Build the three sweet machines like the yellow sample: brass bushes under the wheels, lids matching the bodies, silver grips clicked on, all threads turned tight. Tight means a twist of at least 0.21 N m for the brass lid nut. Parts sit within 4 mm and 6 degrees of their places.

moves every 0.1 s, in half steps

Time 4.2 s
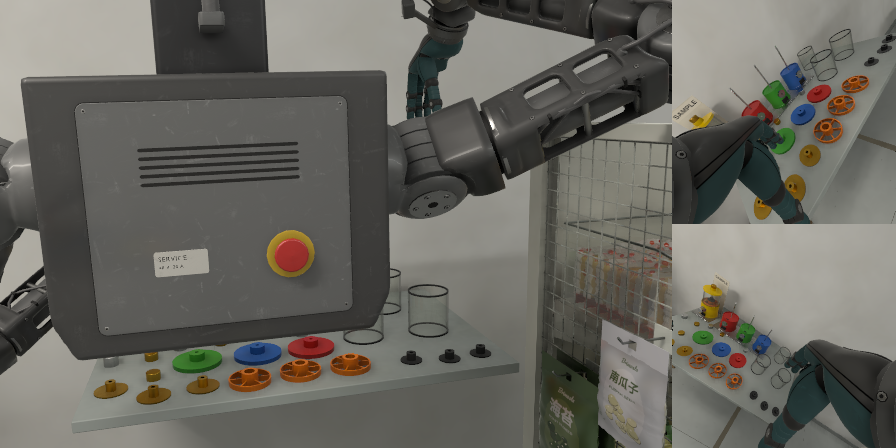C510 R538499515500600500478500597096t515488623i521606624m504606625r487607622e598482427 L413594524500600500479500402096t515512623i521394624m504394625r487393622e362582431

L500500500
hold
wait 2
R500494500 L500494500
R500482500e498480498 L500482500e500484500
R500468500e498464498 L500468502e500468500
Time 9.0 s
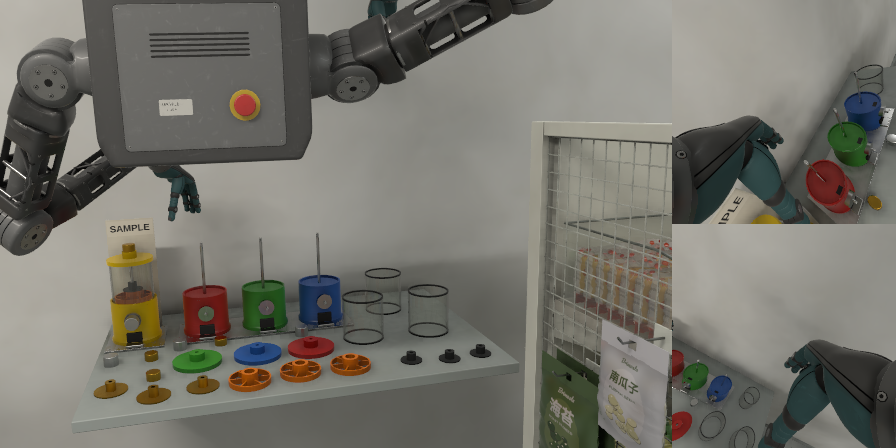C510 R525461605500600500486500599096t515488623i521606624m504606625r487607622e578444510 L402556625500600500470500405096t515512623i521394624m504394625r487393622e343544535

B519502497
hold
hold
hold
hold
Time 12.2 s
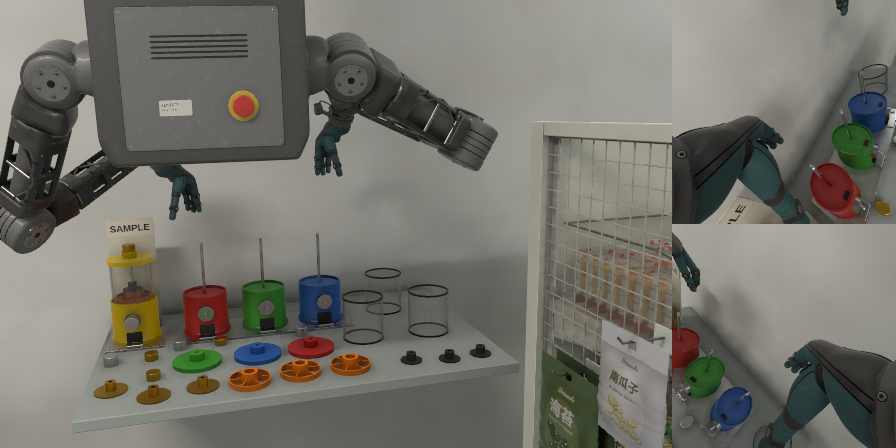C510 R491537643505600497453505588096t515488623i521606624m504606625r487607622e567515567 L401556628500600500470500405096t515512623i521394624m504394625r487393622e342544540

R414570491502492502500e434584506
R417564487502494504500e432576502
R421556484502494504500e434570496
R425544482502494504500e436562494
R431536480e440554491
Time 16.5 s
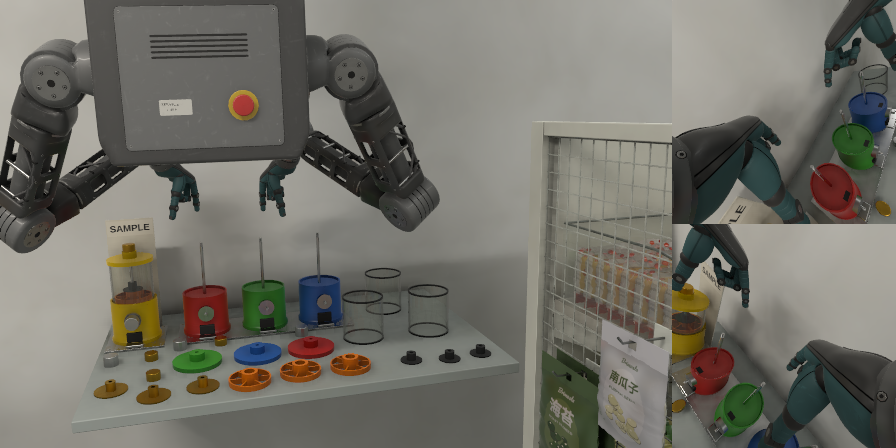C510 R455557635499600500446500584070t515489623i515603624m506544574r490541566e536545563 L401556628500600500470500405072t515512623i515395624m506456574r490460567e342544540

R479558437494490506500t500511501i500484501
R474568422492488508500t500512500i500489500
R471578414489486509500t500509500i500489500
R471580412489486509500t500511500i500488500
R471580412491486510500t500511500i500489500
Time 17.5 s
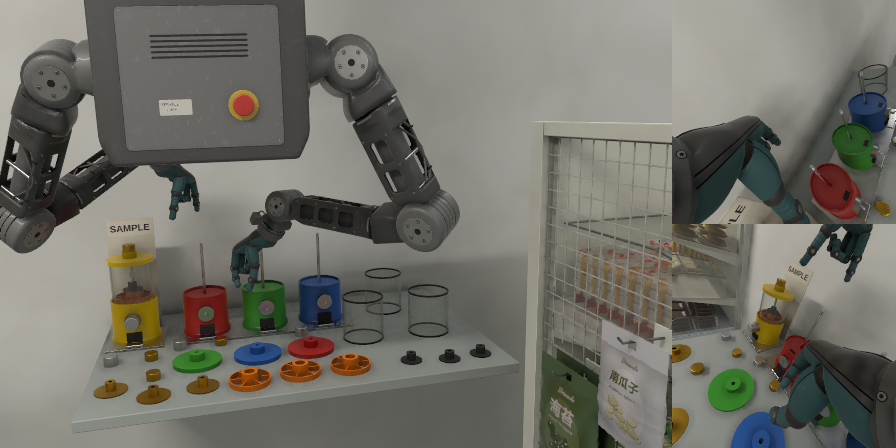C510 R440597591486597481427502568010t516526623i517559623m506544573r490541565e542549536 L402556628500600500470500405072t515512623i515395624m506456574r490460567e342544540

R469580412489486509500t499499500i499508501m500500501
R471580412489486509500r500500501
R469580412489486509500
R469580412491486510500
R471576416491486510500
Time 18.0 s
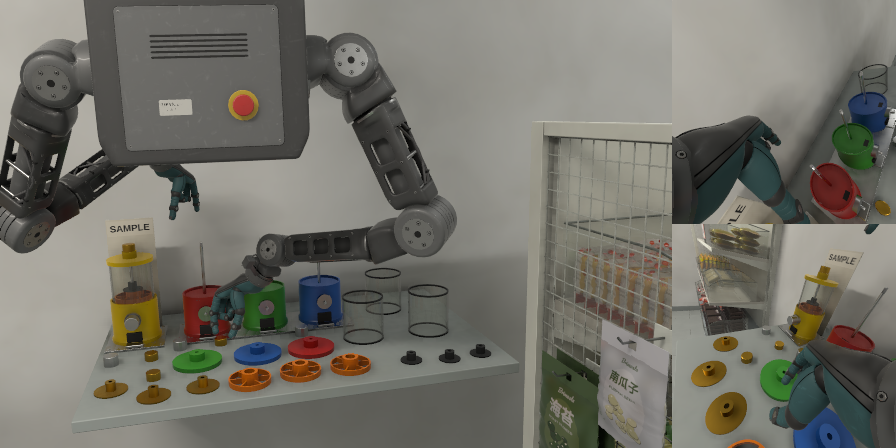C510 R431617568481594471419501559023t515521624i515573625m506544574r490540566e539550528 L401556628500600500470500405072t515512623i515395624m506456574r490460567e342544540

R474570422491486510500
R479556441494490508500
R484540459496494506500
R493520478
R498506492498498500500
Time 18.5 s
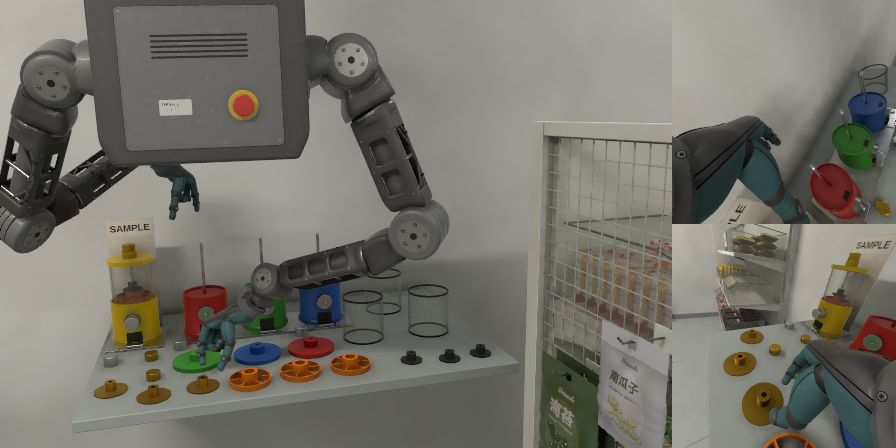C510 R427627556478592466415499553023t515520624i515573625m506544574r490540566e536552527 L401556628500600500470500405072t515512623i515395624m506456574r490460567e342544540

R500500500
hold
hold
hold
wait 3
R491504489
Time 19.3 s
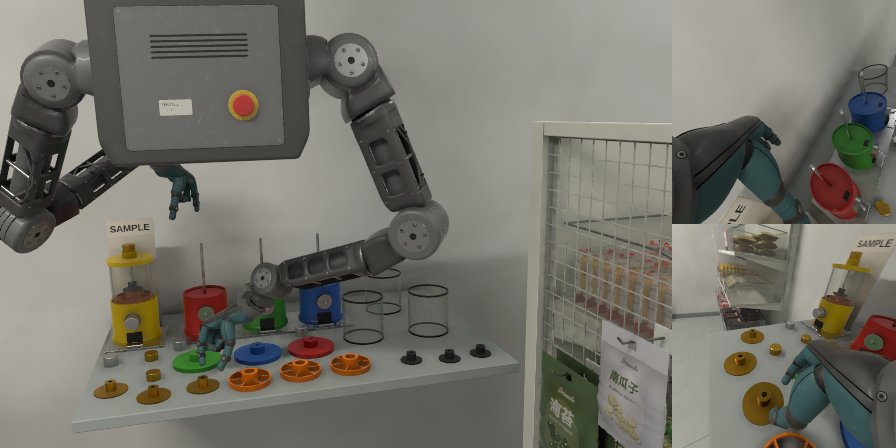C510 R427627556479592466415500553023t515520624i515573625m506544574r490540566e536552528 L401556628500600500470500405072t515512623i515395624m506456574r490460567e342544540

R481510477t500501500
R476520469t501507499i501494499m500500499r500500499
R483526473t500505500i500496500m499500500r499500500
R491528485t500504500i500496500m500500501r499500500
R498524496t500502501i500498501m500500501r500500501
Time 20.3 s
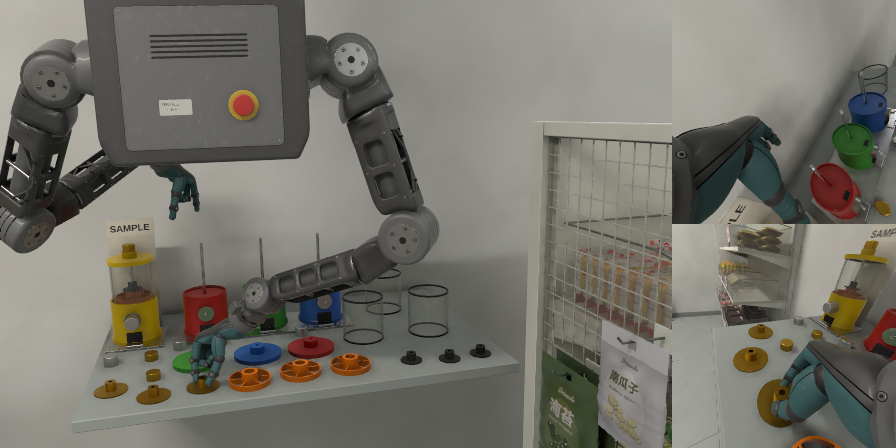C510 R423634551479592466415500553009t515529625i515563626m506543575r490540567e531554525 L401556628500600500470500405072t515512623i515395624m506456574r490460567e342544540

Rt500504499i500496499m500500499r500500499
R500502500t501512496i502489496m500500497r500500497
Rt502520494i503483494
Rt502521493i503482493m500500497r500500497
Rm500500497r500500497
Ri502482493m500500497r500500497
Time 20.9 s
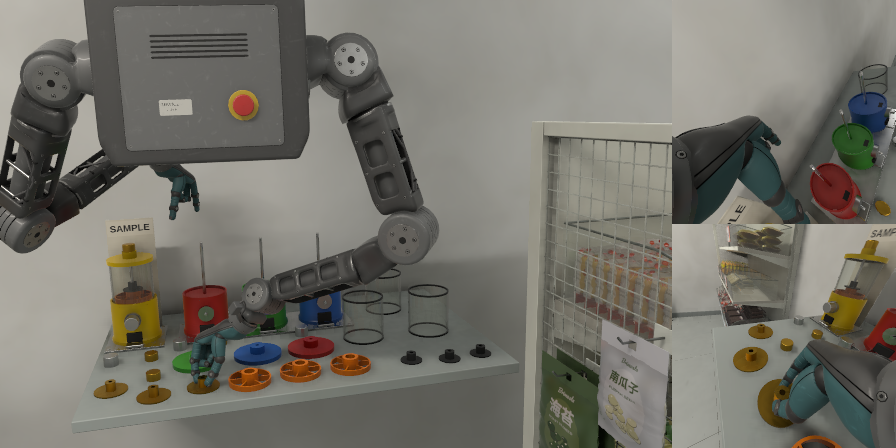C510 R423634551479592466415500553006t515531624i516562625m506544571r490540562e531554525 L401556628500600500470500405072t515512623i515395624m506456574r490460567e342544540

Rm500500497r500500497
R500482500m500500497r500500497
R500456502
R509432519500508502500m500500497r500501497
R528422544500518502500
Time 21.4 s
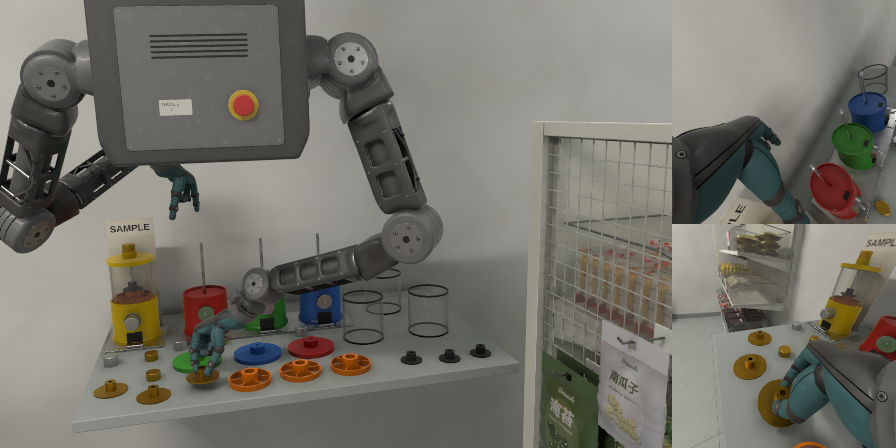C510 R423627552478591466416500554006t515531624i515562625m506544567r490541558e534553523 L401556628500600500470500405072t515512623i515395624m506456574r490460567e342544540

R546424569500526500500m500500497
R555430585500532500500r500501499
R557436593500536500500
R559436597500538500500m500501499r500501499
R559436597500536500500
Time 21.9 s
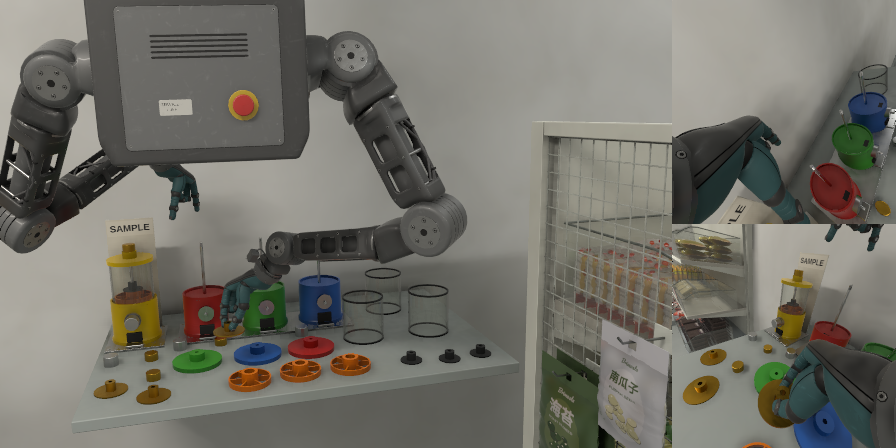C510 R436609573469591473434499575007t515531624i515562625m506544564r490542556e542548519 L401556628500600500470500405072t515512623i515395624m506456574r490460567e342544540

R559436597500536500500
R559438595500536500500
R559438595500538498500
R559438595500538498500
R557436595502538500500
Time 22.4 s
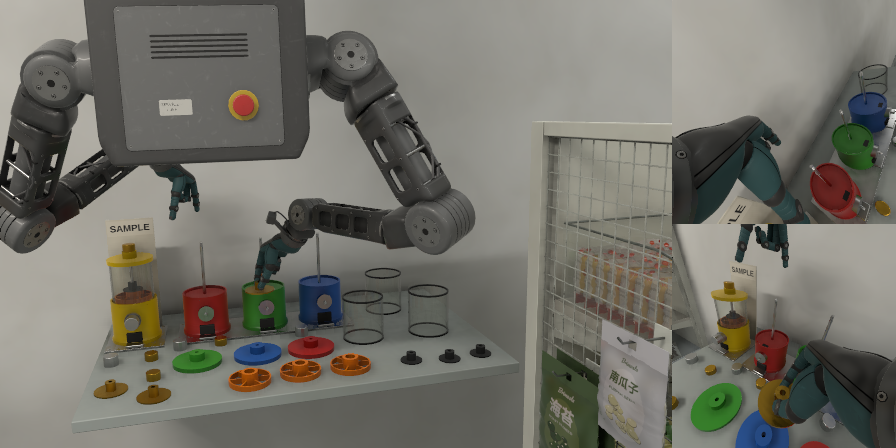C510 R451593597462591484462500592007t515531624i515562625m506545563r490543556e544547518 L401556628500600500470500405072t515512623i515395624m506456574r490460567e342544540

R557436595502536500500
R559436595500536500500
R559434597500536500500
R557436597500538500500
R557438595500538500500
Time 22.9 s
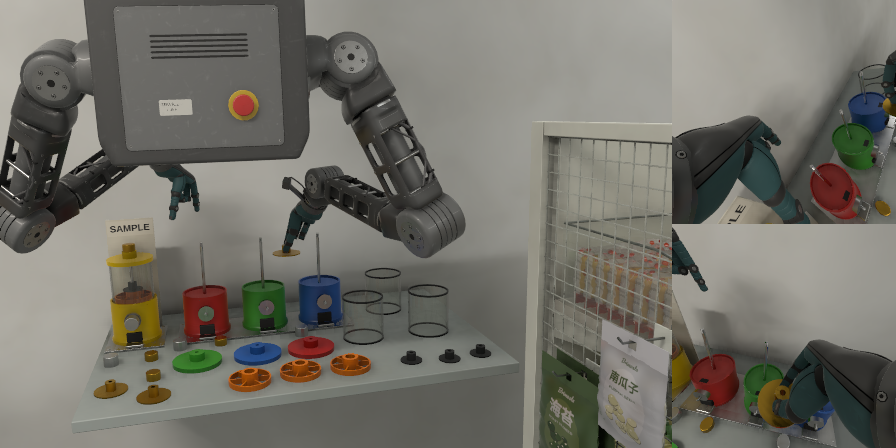C510 R466577622459591497493500600007t515531624i515562625m506545563r490543556e540550525 L401556628500600500470500405072t515512623i515395624m506456574r490460567e342544540

R559440595500538498500
R561456597502536498500
R559478599502536500500
R549500585500530500500
R537510562500522500500
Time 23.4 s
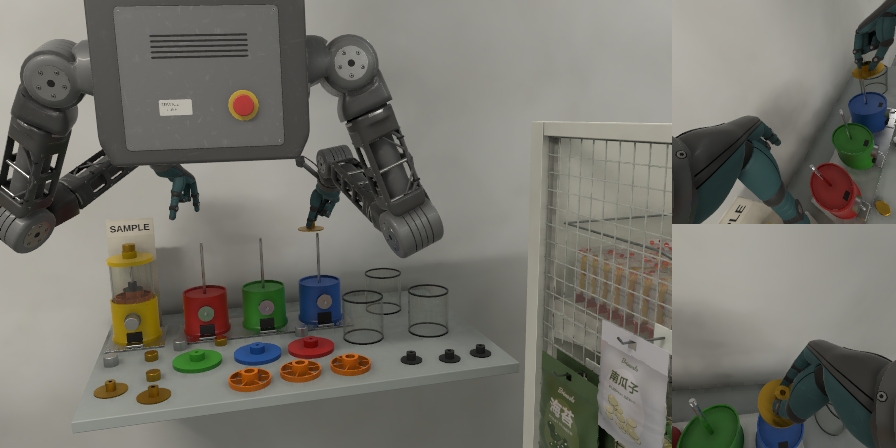C510 R480568646460591510523500597007t515531624i515562625m506545563r490543556e533553538 L401556628500600500470500405072t515512623i515395624m506456574r490460567e342544540

R522510535500514498500
R509506515
hold
R500498500
hold
hold
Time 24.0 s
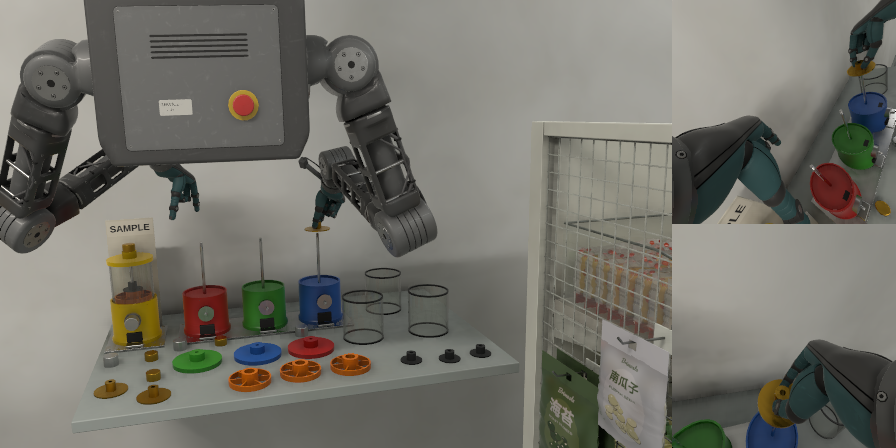C510 R483570651461591512529500596007t515531624i515562625m506545563r490543556e531553541 L401556628500600500470500405072t515512623i515395624m506456574r490460567e342544540

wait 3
R500500500
R500502500
R500504500
R500508500
R500510500
R500512500
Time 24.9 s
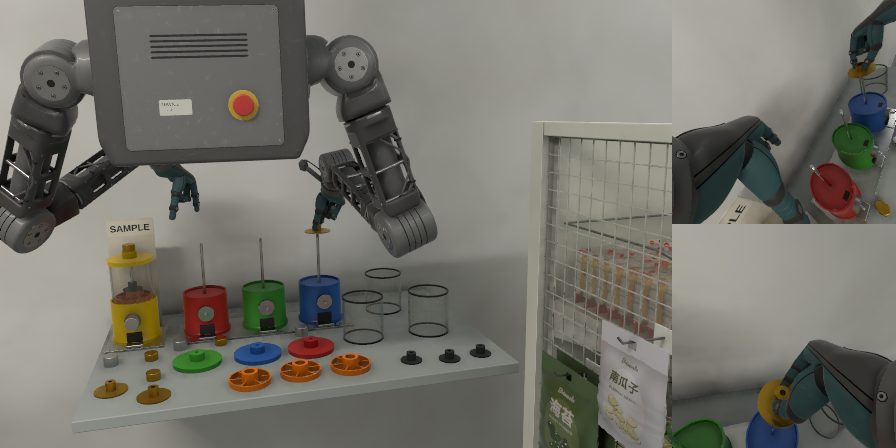C510 R483571651461591512529500596007t515531624i515562625m506545563r490543556e531553540 L401556628500600500470500405072t515512623i515395624m506456574r490460567e342544540

R500510500
R500512500
R500510500
R500512498
R500510500
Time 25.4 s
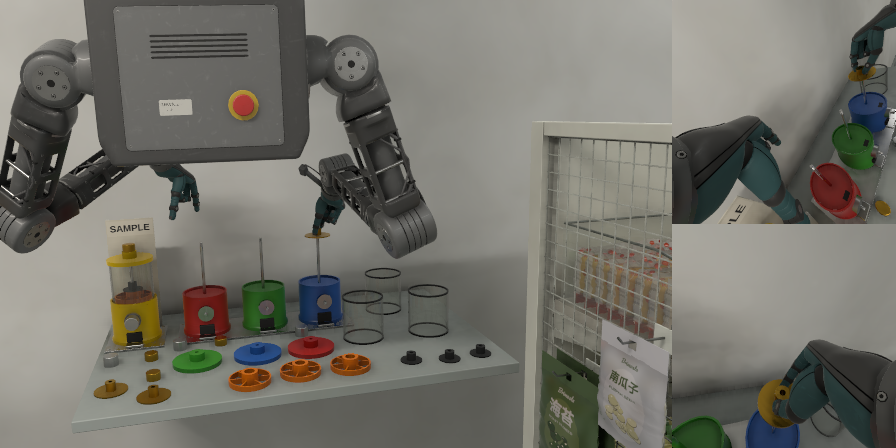C510 R483575651461591512529500596007t515531624i515562625m506545563r490543556e531554539 L401556628500600500470500405072t515512623i515395624m506456574r490460567e342544540

R500512500
R500510500
R500510500
R500510500
hold
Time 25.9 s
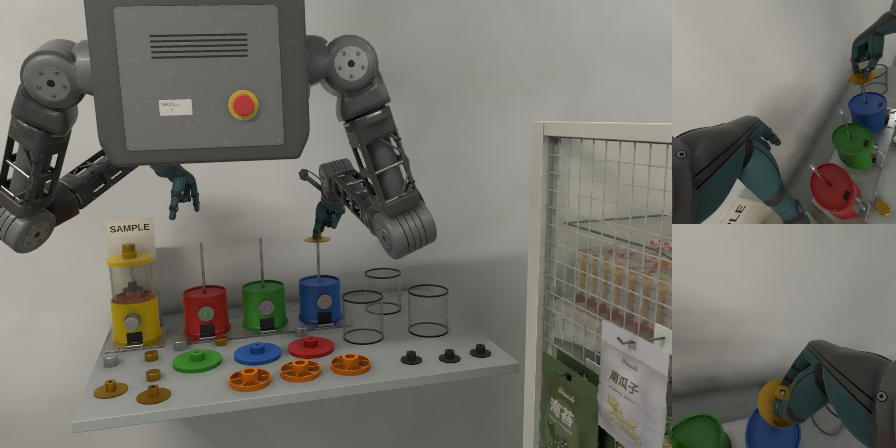C510 R483577651461591512529500596007t515531624i515562625m506545563r490543556e531554538 L401556628500600500470500405072t515512623i515395624m506456574r490460567e342544540

R500502500
hold
hold
R500526500
R500554500
R500580500
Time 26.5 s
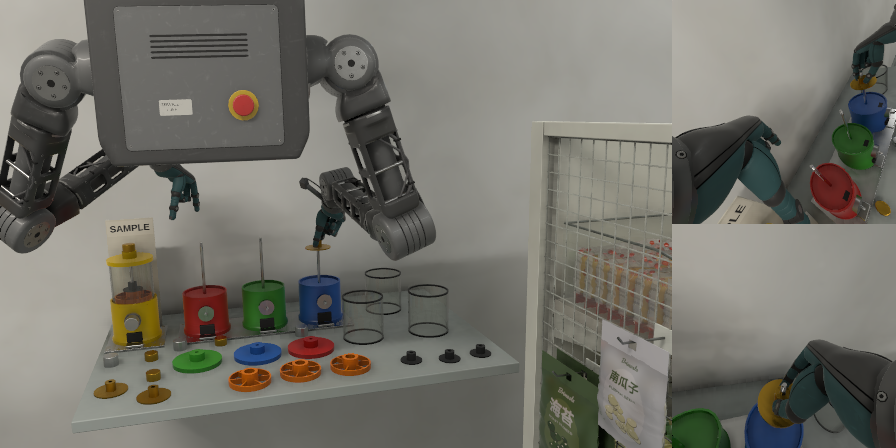C510 R483584651461591512529500596007t515531624i515562625m506545563r490543556e530554537 L401556628500600500470500405072t515512623i515395624m506456574r490460567e342544540

R500586500
R500592500502500500500
R500588500
R502572500
R502552500t502515496i502486496
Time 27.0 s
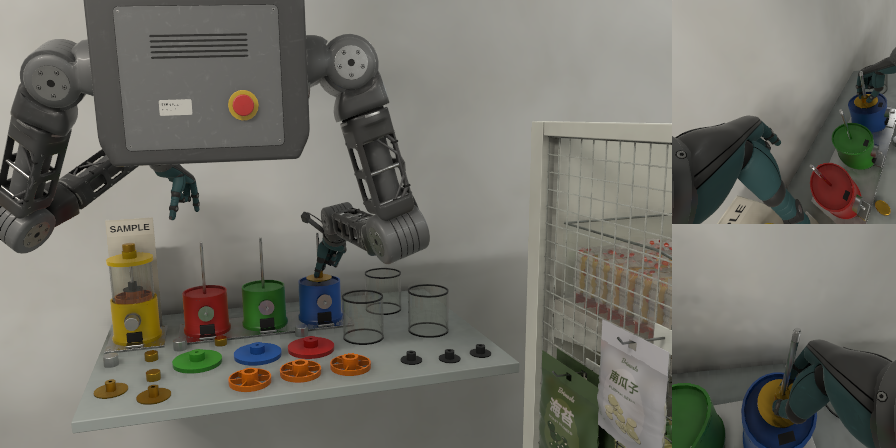C510 R483604651461591513529499596007t515531624i515562625m506545563r490543556e527555535 L401556628500600500470500405072t515512623i515395624m506456574r490460567e342544540

R500526500t501505499i501495499
R500508500t500499500i500501500
Rt500497500i500503500
R500502500t500495500i500505500
Rt500492500i500509500m500498503r500498504
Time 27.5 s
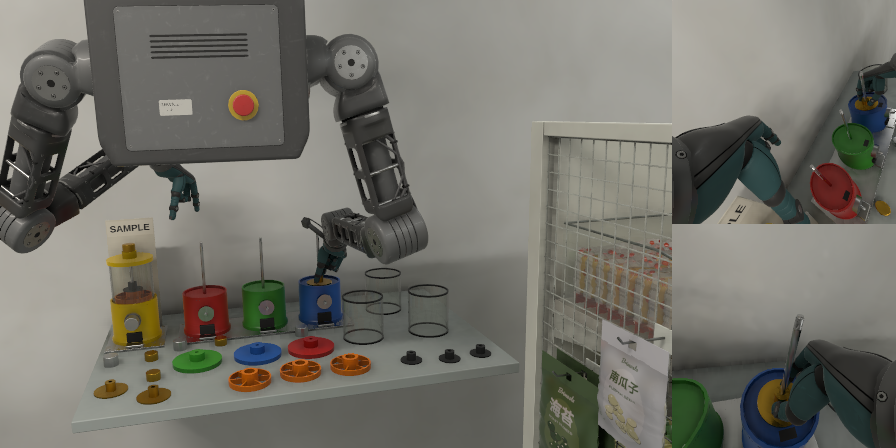C510 R483607651461591513529499596012t515528624i515565625m506545563r490543556e526555535 L401556628500600500470500405072t515512623i515395624m506456574r490460567e342544540

Ri500507500m500497505r500499505
Rt500494500m500499509r500500507
Rt500496500m500500506r500499506
Rt500497500m500501505r500499505
Rm500501503
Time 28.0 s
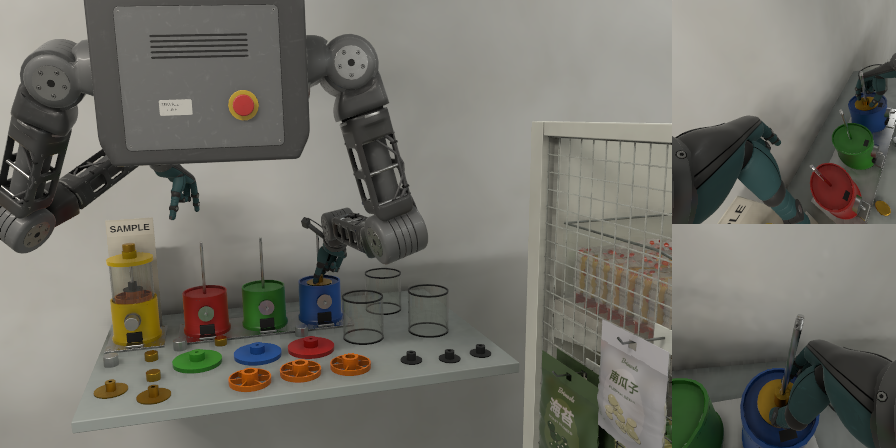C510 R483607651461591513529499596023t515520624i515572625m507543573r490540565e526555535 L401556628500600500470500405072t515512623i515395624m506456574r490460567e342544540

hold
hold
Rt500500501
hold
Rt500501500
hold
Rt500502500
R500500500
hold
hold
hold
Rt499501499
hold
hold
hold
Rt500499500
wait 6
R508478498 L501520478496512498500t500498501i500504501
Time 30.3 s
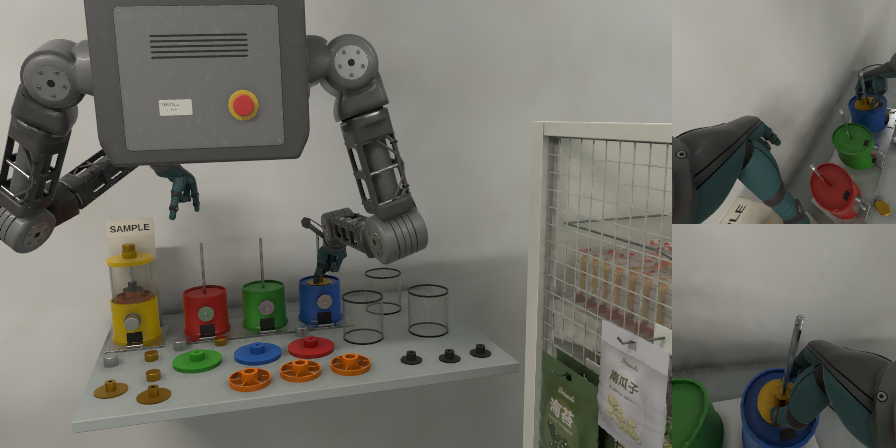C510 R483607651461591513529499596021t515522624i515572625m507544574r490540566e526555535 L401556628500600500470500405072t515512623i515395624m506456574r490460567e342544540

R520454493t501493501i500506500 L501542454494526496500t500488502i500517502
R545438476500504500500i500507500 L500566428490540495500t500488501i500517501
R563440455498512500500t500494500 L501578412486548493500t500487500i500513500
R558460423500528502500e511492408 L501588402484554493500t500492500i500511500
R540484394500546502500e463498372 L502590400484556491500i500513500
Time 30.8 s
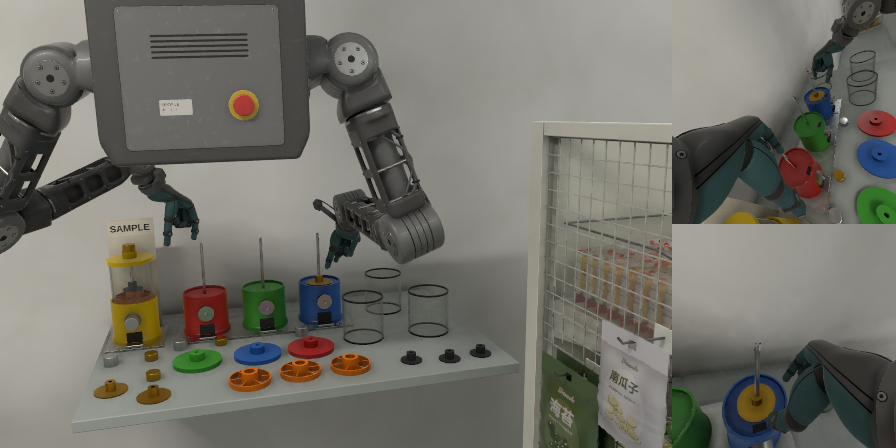C510 R494595643462591516538499593031t515515624i515579625m507544574r490540566e532553524 L402572610503599490440494421046t515496626i515415625m506456574r490460567e333542526

R527502373498556500500e450488361 L500592398484556491500t500497498i500512500
R525504373498560500500e475472374 L502590400484556491500t500491500i500505500
R525510377500560500500e502460394 L505590402484556491500t500489500i500503500
R521520377500560500500e499460408 L505590402484556491500t500489500
R511534378500560500500e496462426 L502590400484556493500t499500500i500501500
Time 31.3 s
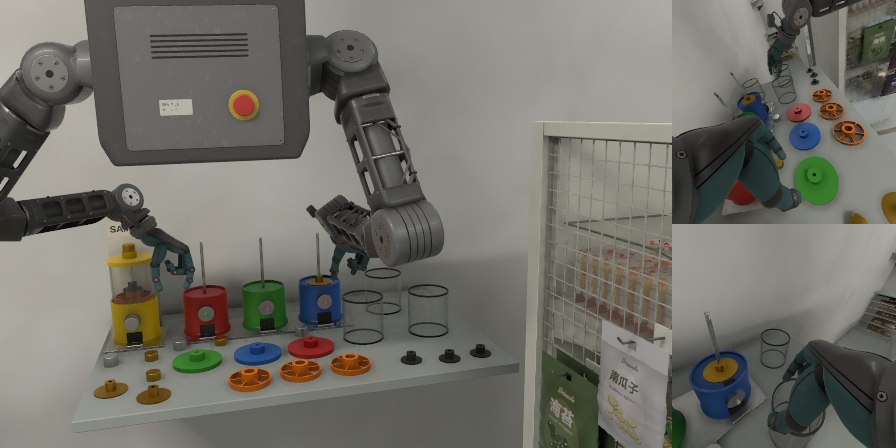C510 R500596615472591531575500567032t515515624i515579625m507544574r490540566e526547494 L402593587503597477411492455031t515487625i515425625m506456574r490460567e326537516

R504546382500562500500e493468442 L502590400484556493500t500489498i501515497m500500499r500500498
R500556388500562500500e498478466 L505590400486558491500t500496500i500501500m500500501r500500499
R496564390498560500500e495490482 L505590402486558491500t500495500m500500501
R494572394498558500500e490498493 L503588404486554493500m500500501r500500501
R492574397498558500500e490506503 L503582410486550493500
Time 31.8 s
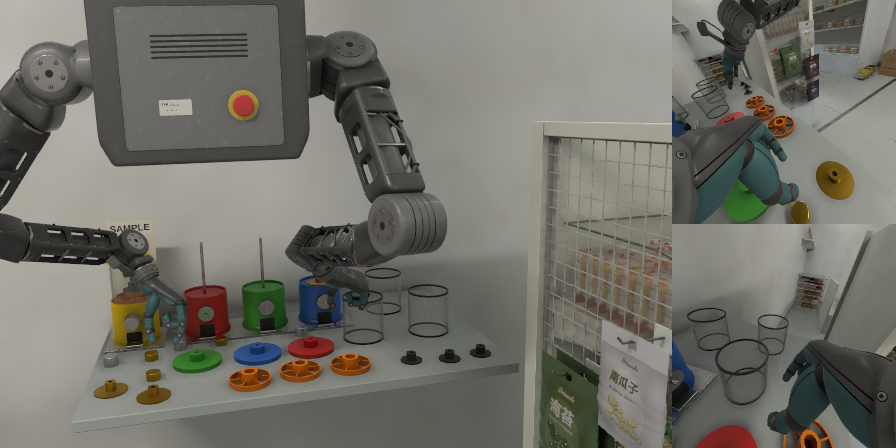C510 R501611584494591541599500515032t515515624i515579625m507544574r490540566e525542485 L402617559494593464400496508023t515480624i515428625m506456575r490460566e330541516

R491572403500556500500e491510512 L502564426488542495500
R493566411500552500500e476510503 L503546450492530496500
R496552430498542500500e462506492 L501524476496516498500
R495536450498528500500
R497518476498514500500
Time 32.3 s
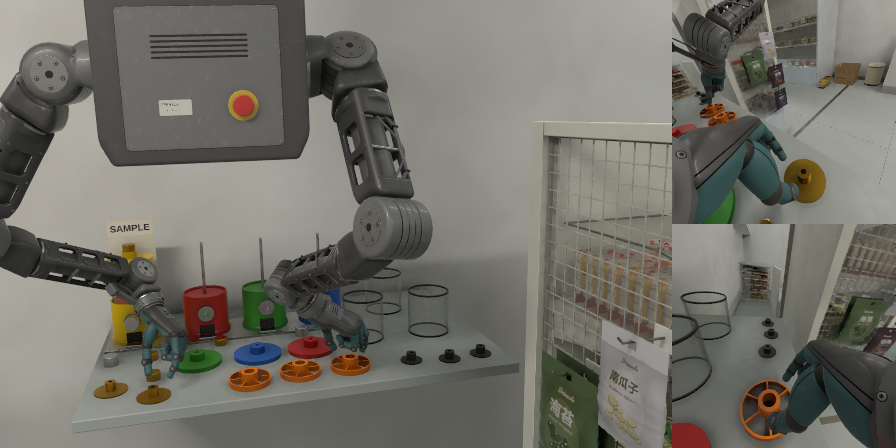C510 R500625564510591540597500476032t515515624i515579625m507544574r490540566e519543485 L402628547488591460405501530023t515479624i515427625m506456575r490460566e335544517

R500506492500506500500
hold
hold
hold
R503504514
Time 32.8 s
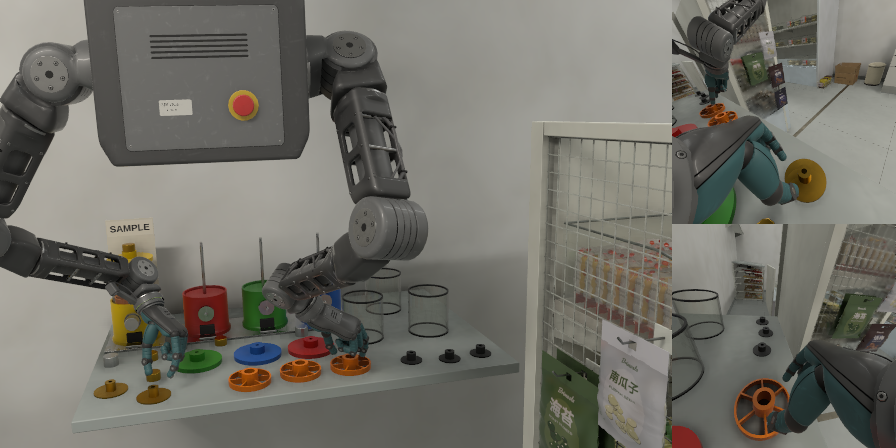C510 R500626563511591540596500473032t515515624i515579625m507544574r490540566e518543485 L402627547488591461405501530023t515479624i515427625m506456575r490460566e334544517

R505510526500502500500t500501500i500499500
R506520532 L500500500
R504526528t500506500i500495500
R505528516t500505500
R504524506i500495500
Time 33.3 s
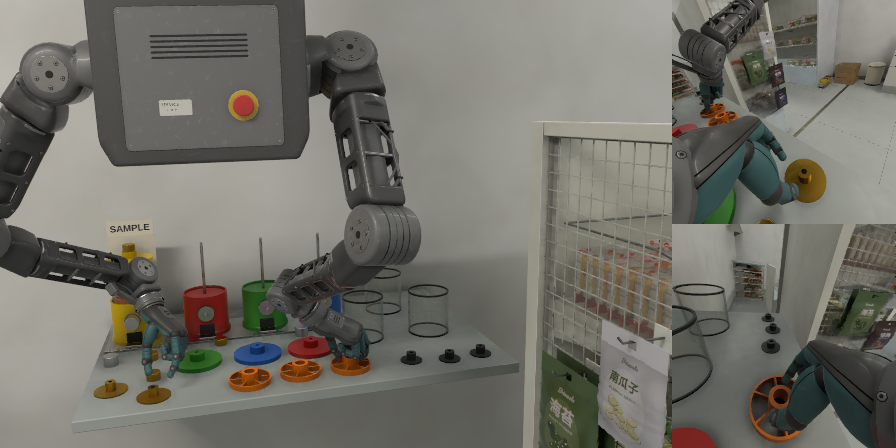C510 R502631569512591540596500472025t515519624i515575626m507544574r490540566e516547490 L402627547488591461405501530023t515479624i515427625m506456575r490460566e334544517

Rt500504500i500495500
R500504500i500495500
R500500500t500504500i500495500
Rt500504500i500495500
Rt500504499i500495499
Rt501511498i501488497m500500497r500500498
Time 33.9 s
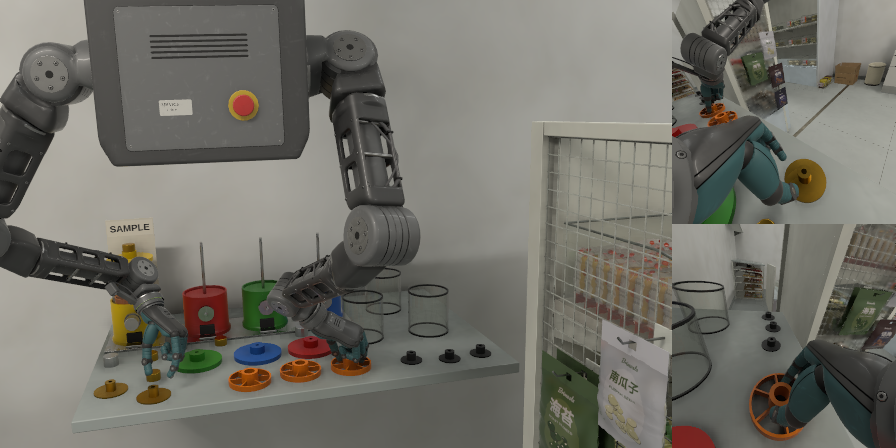C510 R502632569512591540596500472019t515522624i515570626m507544574r490540566e516547490 L402627547488591461405501530023t515479624i515427625m506456575r490460566e334544517

Rt501518495i502481494r500500497
Rt502520495m500500497
Rt502521494i503481494m500500497r500500497
R500484500t501520495m500500497r500500497
R500458500m500500497
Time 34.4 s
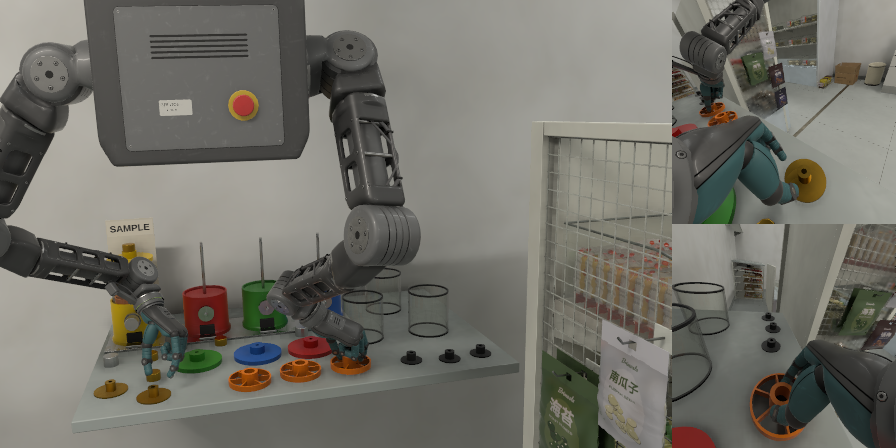C510 R502631569511591540596500472017t515524624i515568625m507544569r490541561e516547490 L402627547488591461405501530023t515479624i515427625m506456575r490460566e334544517

R497428512500494500500m500500497r500500497e519488487
R492408536500486500500t501517496i502484496m500500497e528492496
R489396559500476500500t501511498i501490498m500500497r500501497e534498510
R486394573500470500500t501513497i501487497m500500497e533504522
R484396581500464500500t502515497i502485496e532510532
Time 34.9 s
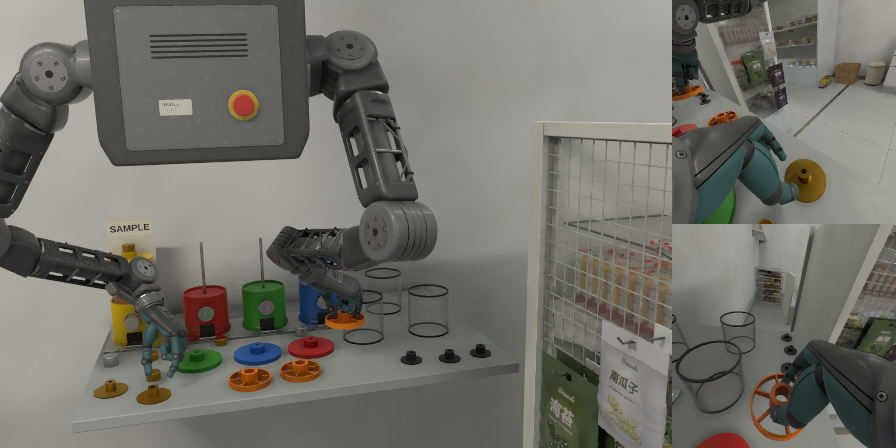C510 R499607581504591540599500489018t515523624i515569625m507544564r490541557e522545490 L402627547488591461405501530023t515479624i515427625m506456575r490460566e334544517

R481396583500464500500t502517496i502483495m500501498r500501499e528514542
R481396585502464500500t502519495i503481494e525518549
R481396585502464500500t502520495i503480494r500501499e523518557
R483396585500464500500r500501499e518522565
R483394583500464500500e512522575
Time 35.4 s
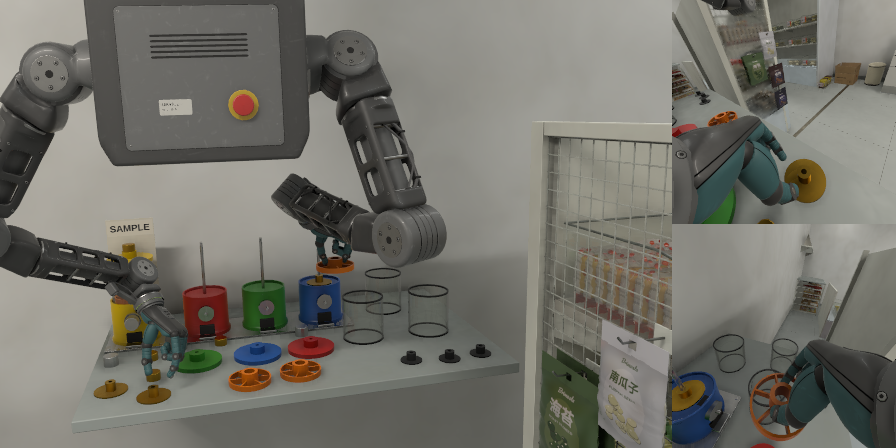C510 R495580602491591540598500521018t515524624i516568625m507545563r490543556e528550503 L402627547488591461405501530023t515479624i515427625m506456575r490460566e334544517

R481404589500464500500e507524585
R479418599502462500500t501517496i501483495e501522598
R476442615502462500500t501511498i500489498e496518606
R473470625500462500500t501509498i500491498e494512606
R473496627500464500500t501511498i502489498e495504600
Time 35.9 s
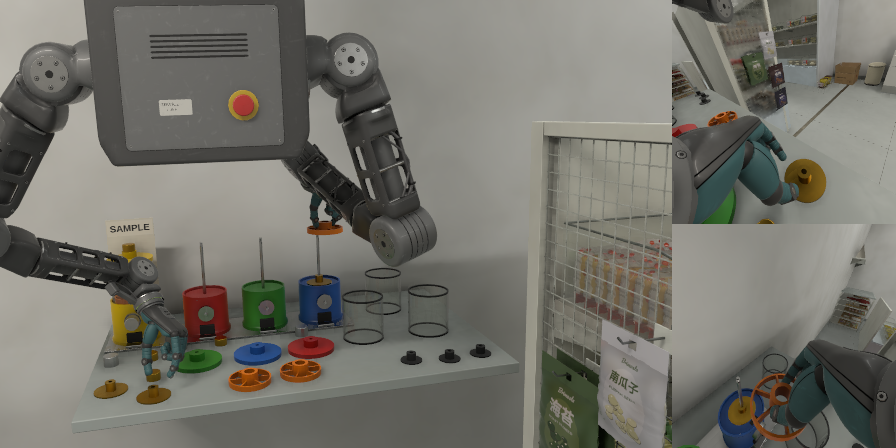C510 R489565626480591535587500549018t515523624i514569625m507545563r490543555e528555528 L402627547488591461405501530023t515479624i515427625m506456575r490460566e334544517

R473514625500466500500t501513497i502486496e495498592
R476520607502470502500t501515497i502484496e496494576
R482518581502478502500t501517496i502483495e497494554
R489514549502486500500t501519495i503481495
R495508522500494500500t502520495i504480494
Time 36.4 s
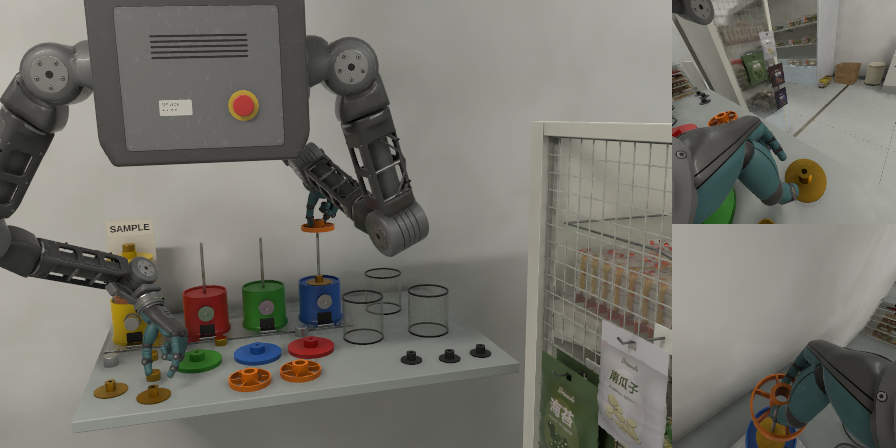C510 R484568650472591530574500567018t515523624i515568625m507545563r490543555e528554545 L402627547488591461405501530023t515479624i515427625m506456575r490460566e334544517

Rt502517496i503483496
Rt501511498i502490498
Rt500509498i500492498
hold
hold
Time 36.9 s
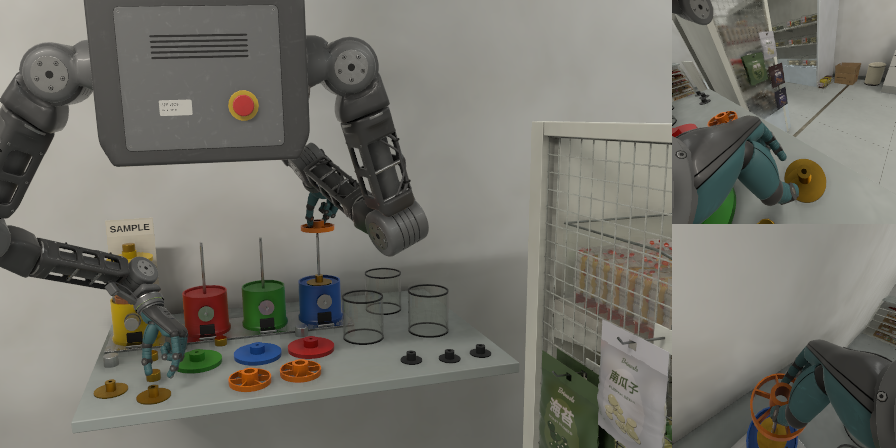C510 R484568650472591530573500568019t514523624i515569625m507545563r490543555e527554546 L402627547488591461405501530023t515479624i515427625m506456575r490460566e334544517

R500522500t501509499 L497504486
R498548502 L494510472t500498500i500501500
R498576500 L492520464t500493499i500505499m500500499r500500499
R500588500e501502480 L492526469t500495500i500504500r500499500
R502596500e503502482 L495528484t500496500i500504500
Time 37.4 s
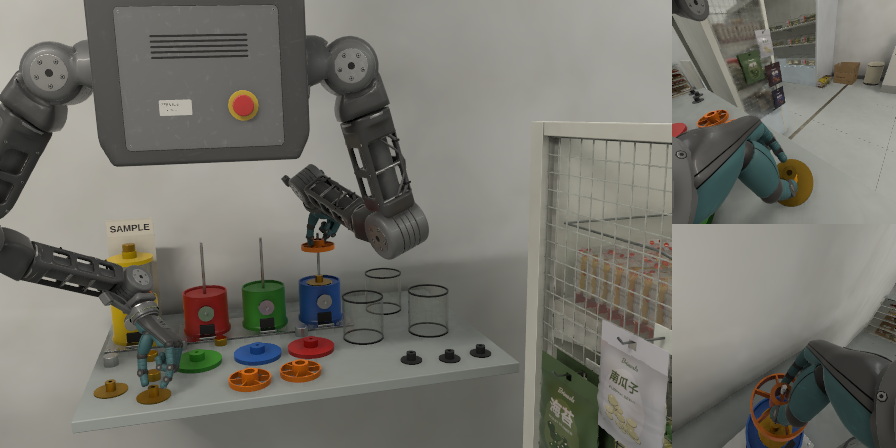C510 R483584651472591530573500568019t515523625i515569625m507545563r490543555e527555542 L400632541488591461405501530016t515474624i515431625m506457574r490460566e334543514

R502594500e499502486 L498524494t500497500i500503500
R500580500t501510498i501490498 L500514500t500497500i500504500m500500501
R500558498t501513497i502488497 L502504500t500496500i500504500r500501500
R500530500t501514497i502487497 Li500504500
Rt501510498i502490498 Lt500496500i500504500
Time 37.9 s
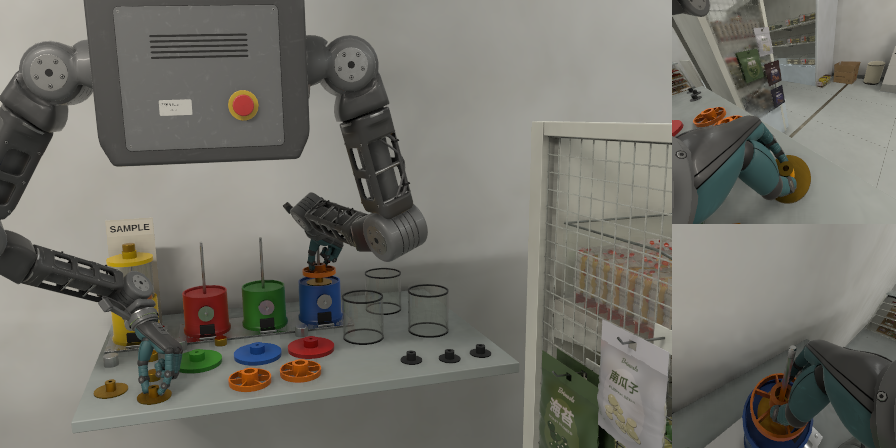C510 R483599651472591530573500568018t515523624i515569625m507545563r490543555e526555540 L400634540488591461405501530009t515470624i516436625m506457574r490460566e335544514

Rt501509498i501491498 L500500500t500502500i500504500
Lt500501500i499500500
Lt501493498i501507498m500500499r500500499
Lt501484495i502513495m500500497r500500497
Lt502480493i503518493
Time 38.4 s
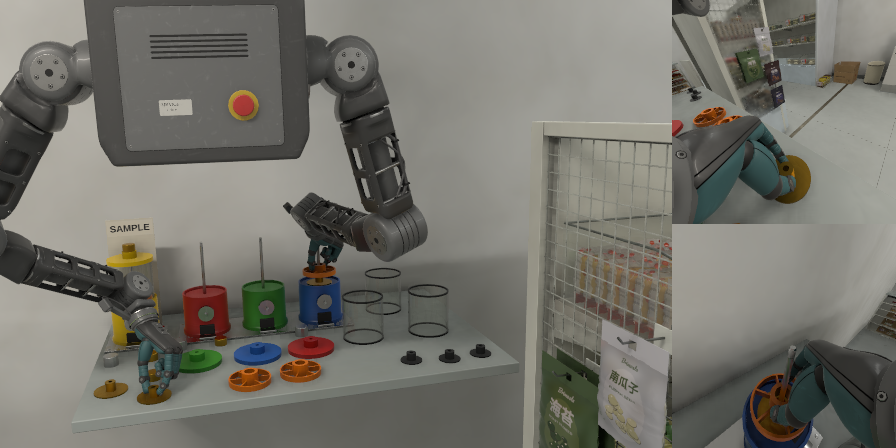C510 R483599651472591530574500568019t515523624i515569625m507545563r490543555e526555540 L400634540488591461405501530007t515469624i516438625m506456573r490460564e335544514

R500500500 Lm500500497r500500497
R500504500502500500500 Lt502482494i503517494m500500497r500500497
R500508500 Lm500500497r500500497
R498510500 Lm500500497r500500497
R498510500 Lm500500497r500500497
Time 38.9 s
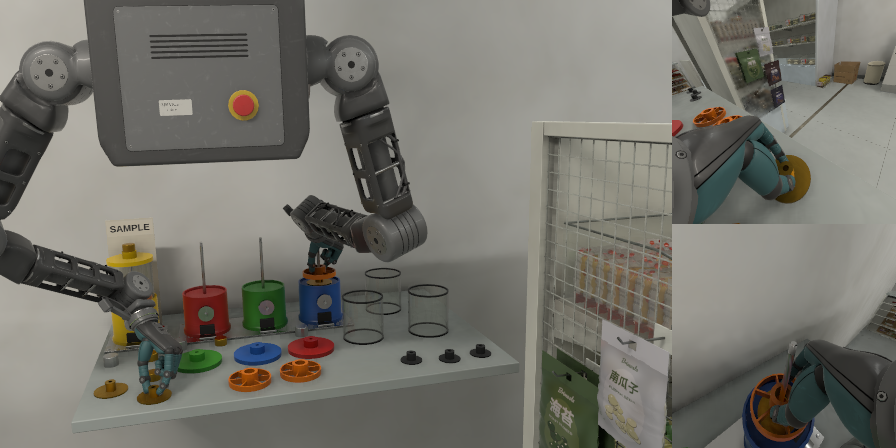C510 R483600651472591531574499568019t515523624i515569625m507545563r490543555e526555539 L400634540488591461405501530006t515468624i516438625m506456568r490460560e335544514

R500512500
R500512500 Lm500500497r500499498
R500512500
R500510500 Lm500500497r500499499
R500512500
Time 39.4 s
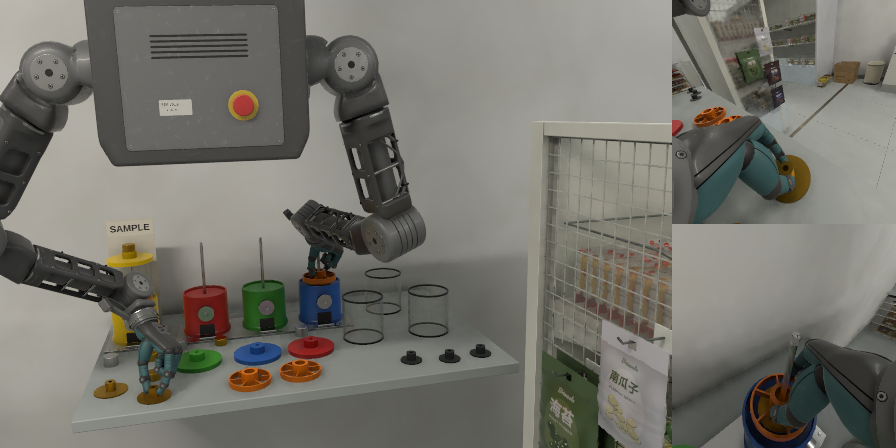C510 R483603651472591531574499568019t515523624i515569625m507545563r490543555e525555539 L400634541488591461405501530006t515468624i516438625m507456564r490459557e335544514

R500512500 Lt503482494m500499498r500499499
R500512500
R500508500
R500504500 Lr499499499
Rt500510498i501490498 L500500500
Rt500512497i502488497
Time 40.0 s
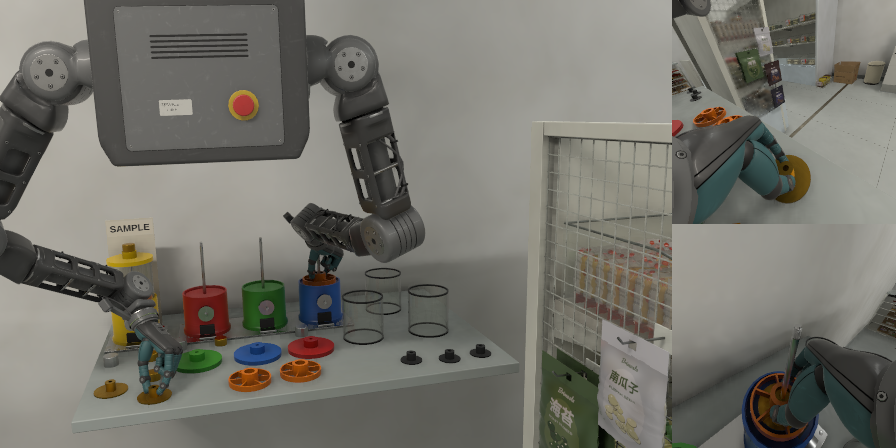C510 R483605651472591531574499568018t515523624i515569625m507545563r490543555e525556539 L400634541488591461405501530007t515468624i516438625m507455563r489457556e335544514

Rt500514497i502486497
Rt501511497i502488497 L500494500
Rt500504499i500496499 L500470500
Rt500499500i499501500 L502442506500496500500
Rt500497500i500504500 L512424535500484500500
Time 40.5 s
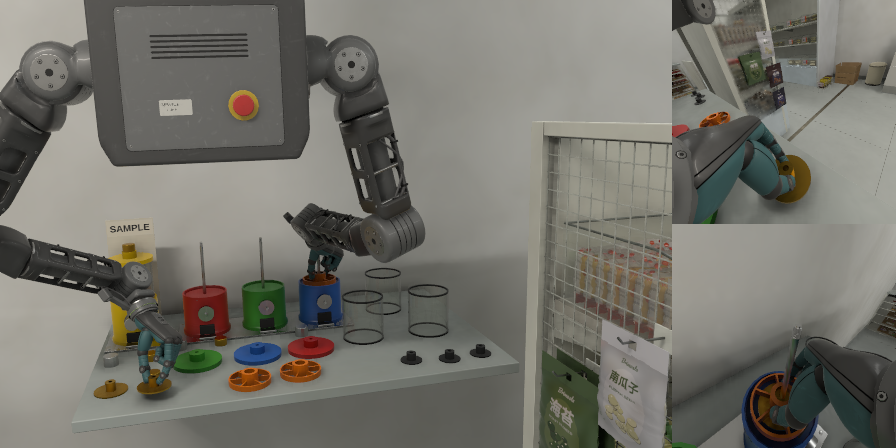C510 R483605651472591531574499568020t515522624i515570625m507545563r490543555e525556539 L401627541489591461404501528007t515468624i516438625m507455563r489457556e332542513

R502498498t500495500i500505500 L526418566500472500500
R508476492t500491500i500509500m500499505r500498504 L539420592500460500500
R519450483t500499500i500502500m500499506r500499505e531492484 L542424602500454500500
R542438458500504502500t500502500i500499500m500500506r500500506 L544430607500452500500
R568440438500508500500m500500506r500499506 L546430609500452500500
